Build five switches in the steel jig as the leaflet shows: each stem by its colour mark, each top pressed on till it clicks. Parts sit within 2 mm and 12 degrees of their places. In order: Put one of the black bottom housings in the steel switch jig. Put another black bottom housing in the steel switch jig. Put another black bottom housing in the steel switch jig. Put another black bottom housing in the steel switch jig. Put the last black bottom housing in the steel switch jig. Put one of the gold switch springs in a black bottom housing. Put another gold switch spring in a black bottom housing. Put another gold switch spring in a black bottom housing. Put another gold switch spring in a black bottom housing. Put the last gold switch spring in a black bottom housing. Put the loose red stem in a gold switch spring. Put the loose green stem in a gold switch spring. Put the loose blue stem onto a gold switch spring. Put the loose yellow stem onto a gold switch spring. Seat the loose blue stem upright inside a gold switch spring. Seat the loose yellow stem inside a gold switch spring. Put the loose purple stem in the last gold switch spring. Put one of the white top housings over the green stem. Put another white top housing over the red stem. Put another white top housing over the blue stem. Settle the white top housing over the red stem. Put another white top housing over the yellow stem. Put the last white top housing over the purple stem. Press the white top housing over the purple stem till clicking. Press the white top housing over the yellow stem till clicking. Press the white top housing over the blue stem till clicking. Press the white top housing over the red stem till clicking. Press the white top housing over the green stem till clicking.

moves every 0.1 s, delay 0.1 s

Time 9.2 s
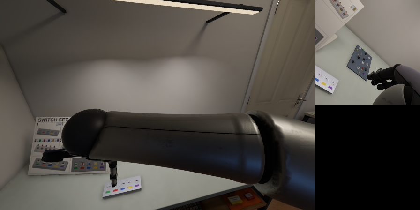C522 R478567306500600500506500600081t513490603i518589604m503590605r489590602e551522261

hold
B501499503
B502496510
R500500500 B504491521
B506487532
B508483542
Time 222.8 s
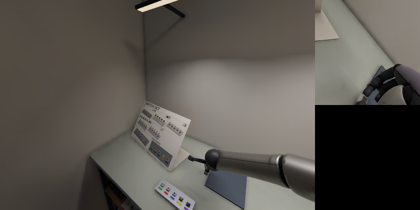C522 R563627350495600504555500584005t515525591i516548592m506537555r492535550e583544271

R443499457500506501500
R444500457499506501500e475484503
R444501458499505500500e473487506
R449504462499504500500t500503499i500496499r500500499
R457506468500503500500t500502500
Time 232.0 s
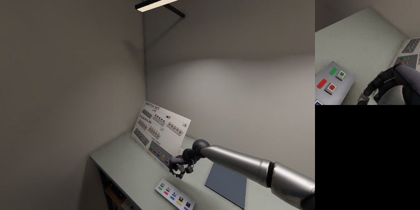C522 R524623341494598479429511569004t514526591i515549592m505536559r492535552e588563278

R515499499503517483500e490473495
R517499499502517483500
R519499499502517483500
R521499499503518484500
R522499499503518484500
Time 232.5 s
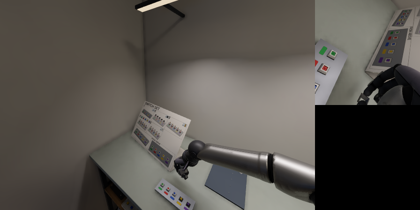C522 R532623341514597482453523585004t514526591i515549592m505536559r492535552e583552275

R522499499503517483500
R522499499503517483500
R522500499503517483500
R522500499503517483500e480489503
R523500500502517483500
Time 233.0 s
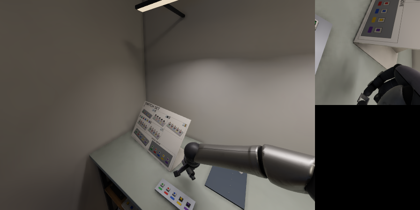C522 R543623341532593481483526595004t514526591i515549592m505536559r492535552e575542274

R523500500502517483500
R523500500503517483500
R522501499503517483500
R522502499503517483500
R522503500503517483500
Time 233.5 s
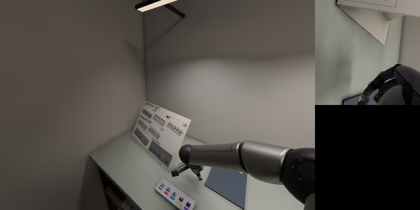C522 R553623341547584474511523597004t514526591i515549592m505536559r492535552e566540277

R522504500503517483500
R521506500502517483500
R519508500502517484500e480517517
R516509500502517484500e481521518
R513510500503516485500
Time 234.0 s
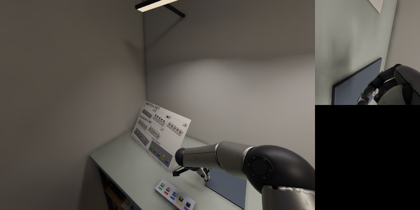C522 R564626341559571462543512590004t514526591i515549592m505536559r492535552e556543283

R509511500502513487500
R506511500502510489500
R503511499501506493500
R502511499501503496500
R501509499
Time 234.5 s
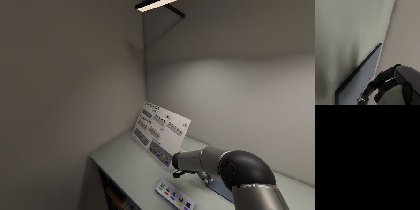C522 R568631341563562454558501581004t514526591i515549592m505536559r492535552e549552289

R500508499500501499500
R499505500
R499503500
R499501499
hold
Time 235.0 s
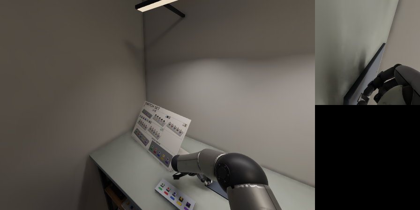C522 R568634341564561453559500581004t514526591i515549592m505536559r492535552e547555290

hold
hold
R499500500
R500502500
hold
R500502499
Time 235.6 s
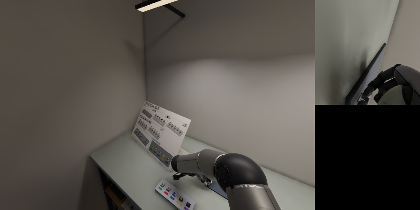C522 R568634341564561453559500581004t514526591i515549592m505536559r492535552e547555290

R499501499
hold
hold
hold
hold
hold
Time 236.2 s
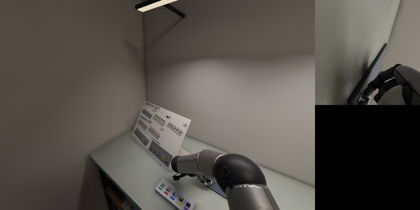C522 R568635341564561453559500581004t514526591i515549592m505536559r492535552e547556290

R500500499
hold
hold
Rt501501500i500499500
Rt501500500i500500501
Rt500498500i500502500
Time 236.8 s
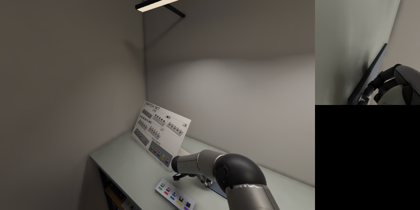C522 R568635341564561453559500581004t514526591i515549592m505536559r492535552e547556290

Rt500497500i500503500
Rt499492500i499509499m500500501r500500501
Rt499493501i498510500m500500502r500499502
Rt499495500i499508500m500500503r500499503
hold
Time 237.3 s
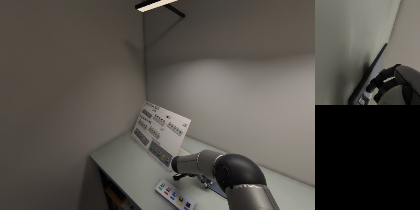C522 R568635341564561453559500581016t514519591i514558592m505536560r492534553e547556290

hold
Rm500500501r500500501
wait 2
R499498499
R498497500
R497494501
R496490502
R496489501502500502500
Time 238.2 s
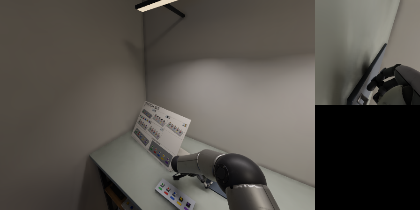C522 R568634341564561453559500581018t514518591i514560592m505536562r492534555e547556290

R498491500504500505500
R499493499507500509500
R500492499509500512500e520482489
R499489499511500515500e524479486
R499486499512500516500e527478483
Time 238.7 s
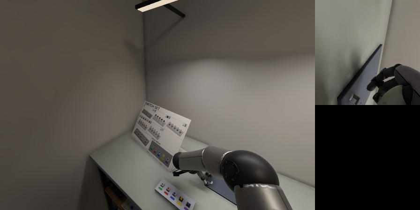C522 R567631342558570458559500581018t514518591i514560592m505536562r492534555e550551288

R498484499513500517500
R498484498513500517500
R499485499513500517500
R499487499512500516500
R499490498511500515500
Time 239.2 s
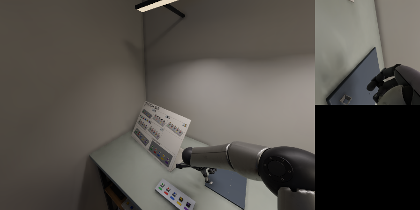C522 R566626342538589473559500581018t514518591i514560592m505536562r492534555e562541280

R500493498510500513500
R500495498507500509500
hold
hold
hold
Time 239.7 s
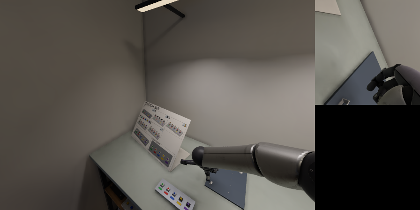C522 R565623342521596484559500581018t514518591i514560592m505536562r492534555e570538274

hold
Rt500498503i499503504
Rt501491510i498512511
Rt500480513i498522512
Rt501476510i500521508
Rt499481503i501516501
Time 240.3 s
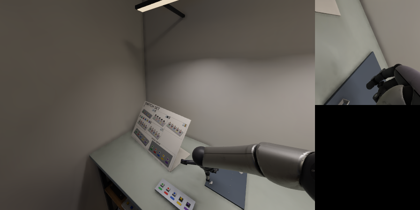C522 R566623342521597484559500581033t514509600i512573603m505536562r492534555e570538273

hold
Rt498495499
hold
hold
R500499499502500503500t500509501i500496501
R500499499505500506500t501516501i500488501
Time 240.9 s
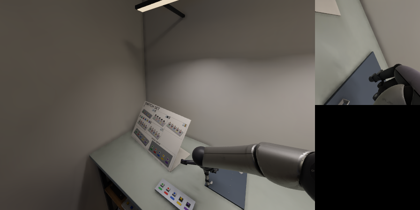C522 R566623342521596484559500581061t512489603i513589604m505536562r492534555e570538273

R502499498508501510500t500515501i500488501e520500487
R503499496511501514500t500512500i500490500
R504499495513501517500t500512500i500490500
R505499495514501518500t500507500i500489500
R505500494515501518500t500505500i500491500
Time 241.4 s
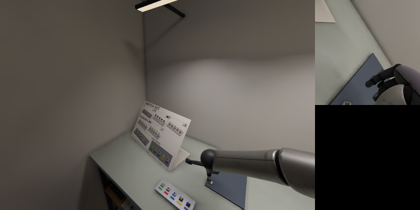C522 R566623342505600496560500580034t513508605i513573606m505536562r492534555e578537268

R505502494515501518500t500502500i500496500
R505503494514501518500t500502500i500498500e538518474
R506504494514500518500t501512498i501486497m500500499r500500499e539524473
R506505494514500519500t500501500i500499500m500501500r499500500
R505505495515501519500r500500501
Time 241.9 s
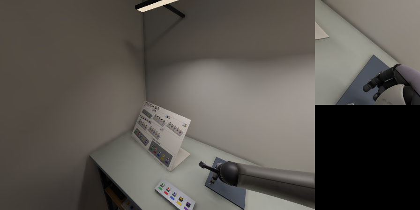C522 R568624341478596517561499579021t513516604i513562605m505536562r492534555e593543257

R504506496515501518500m500500501r500500501
R503507496514501518500
R502507497514501517500
R501506497513501516500
R501505498509501512500
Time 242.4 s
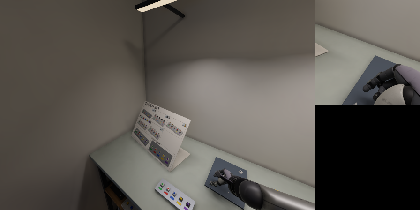C522 R569627340453580537562500579023t512515605i513564606m505537563r492534556e608561245

R501504499506500507500
R500502500503500503500
hold
hold
hold
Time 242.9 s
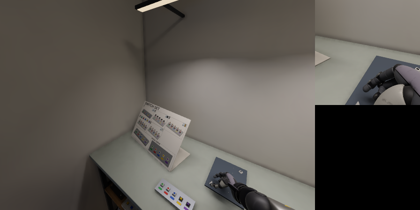C522 R570628339445571544562500578023t512515605i513564606m505537563r492534556e612570240

R498502501500498500500t500502500i500498500
R496504503500497500500t501517497i501484497m500500498r500500498
R495507504t500504500i500496500m500500499r500500499
R495509504t501515496i501485496
R496510502t499497501i499504501m500500501r500500501
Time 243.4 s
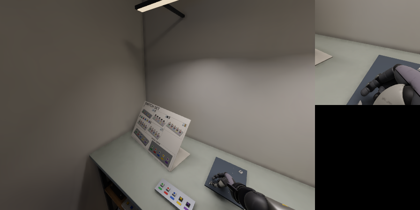C522 R569630340444571543560500580010t513523604i513555605m505536561r492534555e612570242

R498509501t500497501
R499507500
R499505500e501506500
Re501507499
Rt500499500
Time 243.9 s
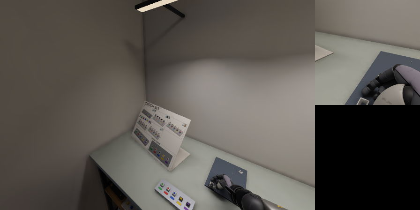C522 R568633341443571543560500580013t513521604i512558605m505536562r492534556e612572244

hold
hold
R499500500
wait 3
Rt499505500i500495500
hold
Ri500494500
Rt500504500i501494500
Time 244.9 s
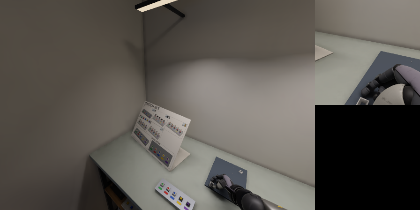C522 R568633341444571543560500580010t513524604i513555606m505536562r492534556e612573243

Rt500504500i501494500
Ri501494500
Rt499502499i500497499
Rt499504499i500495498m500500498r500500498
Ri500496498m500500497
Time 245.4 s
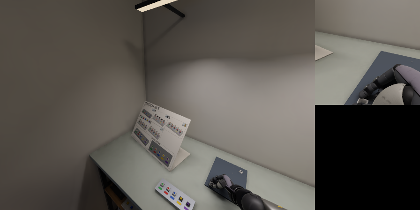C522 R568633341444571543560500580004t513526605i513550606m505536562r492534556e612573243

Rt500507499i501494499r500500497
Rt500506499i501495499m500500497
hold
Rm500500498r500501498
Ri500497499
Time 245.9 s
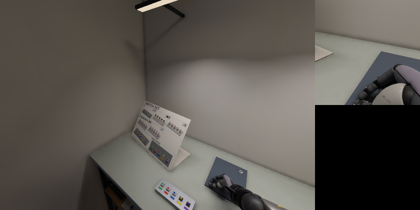C522 R568633341443571543560500580000t515530604i514546605m505537558r492534553e612573244

hold
Rt498497500i499504500m500500501r500500501
R500499500t498488500i499515501m500499503r500499503
R500497500t498481501i499522501r500499504
R499494500t498482500i499519500m500499503
R498492500497500496500t500489500m500500502r500500502
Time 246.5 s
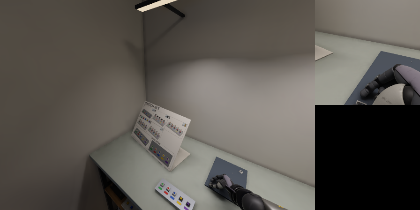C522 R568633341444571542560500580013t513521605i513557606m505536560r492534554e612573243

R498492500494500492500t500496500m500501502
R498490500491499488500t500499500i500501500
R499487499488499485500
R499484499487499483500
R499484498487500483500
